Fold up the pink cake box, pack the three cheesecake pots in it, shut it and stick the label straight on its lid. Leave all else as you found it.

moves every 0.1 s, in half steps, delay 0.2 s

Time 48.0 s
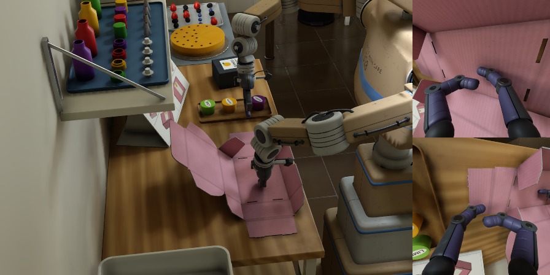C536 R520791674502594466507466406000t500500646i500511608e559710729 L525809605497590543505543410000t500500646i500488608e562718540

R502498498
R502498500
R502506504498500500500
R501518508
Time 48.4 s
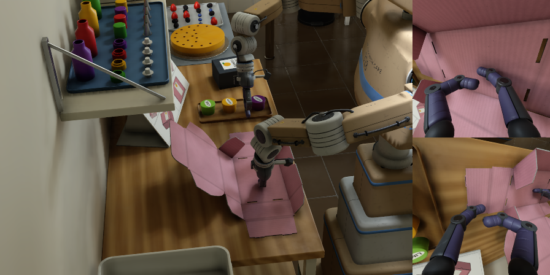C536 R520791674503593463507463408000t500500646i500511608e560710731 L525809605497590543505543410000t500500646i500488608e562718540

R501530514496500500500 Lt500518506
R503538516494500500500
R501534516494500501500
R501526512496500502500
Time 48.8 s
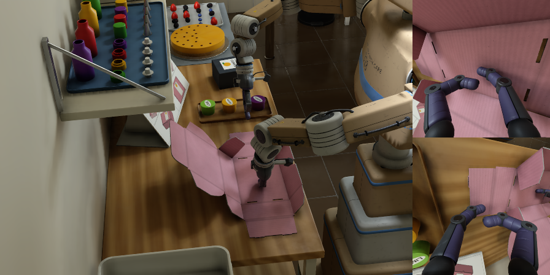C536 R519795676503592461507461408000t500500646i500511608e560713731 L525809605497590543505543410000t500500646i500488608e562718540

R501528508 Lt500517507
R502532504 Lt500516507
R502534500
R502532498
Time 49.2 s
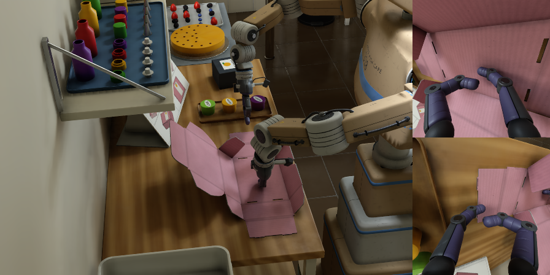C536 R519803679503591458507458410000t500500646i500511608e561717732 L525809605497590543505543410000t500500646i500488608e562718540

R503518492
R503502486
R503498482
R503498482
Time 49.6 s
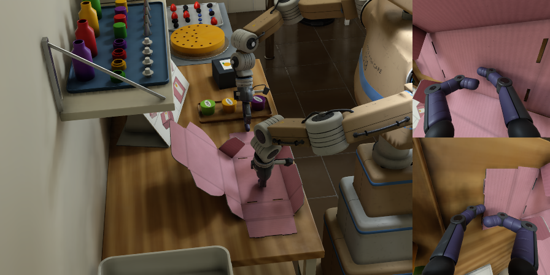C536 R519809679503591458507458410000t500500646i500511608e561720730 L525809605497590543505543410000t500500646i500488608e562718540

Lt500516506
Rt500503499
hold
Rt500504499 Lt500515506
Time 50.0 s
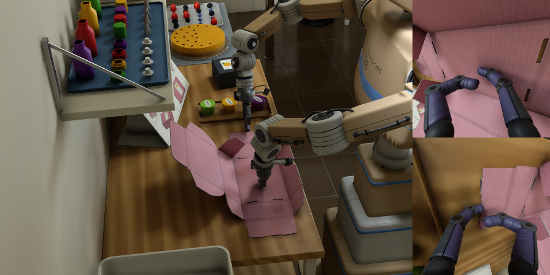C536 R519809677503591459507458409000t500497647i500511608e561720729 L525809605497590542505543410000t500500646i500488608e562718540

Rt500505498
hold
R503500486t500506498
R503492486500498500500
R503484486t500507498 Lt500515506
R503480486502500500500
R503474486504500500500t500510496
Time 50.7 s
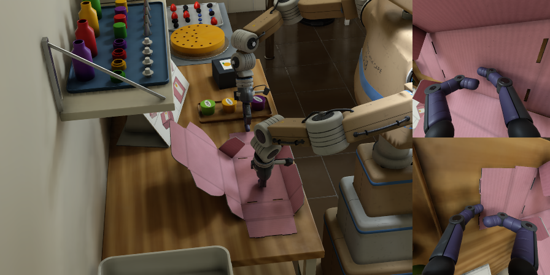C536 R519808677503591459507459409000t500496648i500511608e560720729 L525809605497590542505543410000t500500646i500488608e562718540

R503470484508500501500t500511495 Lt500515507
R504466478512498501500t500511495
R505464468520498502500t500512494
R505466462530500502500 Lt500515506
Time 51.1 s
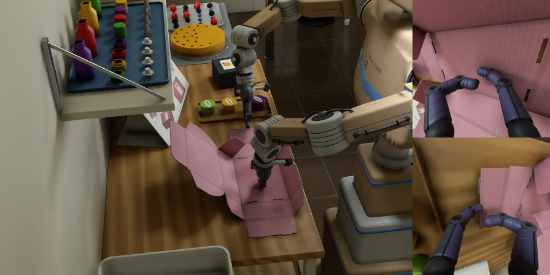C536 R519803676503594465507465407000t500496649i500511608e560717729 L525809605497590542505543410000t500500646i500488608e562718540

R505470460532500503500t500513493e462466431
R505476462528498502500t500514493e470466431
R504488472516498501500t500514492e484482455
R503498484t500513493
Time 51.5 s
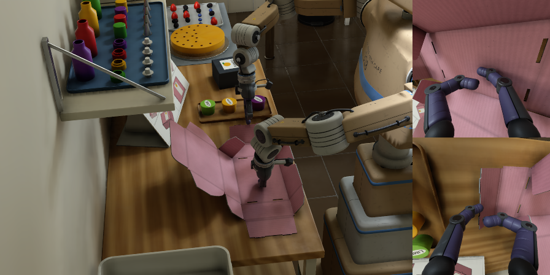C536 R520797672501599486508486401000t500497648i500511608e554711719 L525809605497590542505543410000t500500646i500488608e562718540

hold
Rt500506497
hold
Rt500501501
